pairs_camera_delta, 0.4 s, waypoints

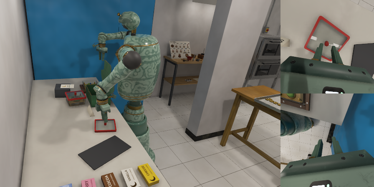R -380 -337 1900, -11 91 40, -78 -33 53, 31. L -224 162 1218, 1 89 45, 52 38 -77, 28. Base. Camera 715, 10 -91 -40

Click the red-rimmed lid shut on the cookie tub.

R: position x=+0 y=+0 z=+0 | L: position x=-1 y=+18 z=+12 | base forward=+0 left=+0 turn_left=-0.1
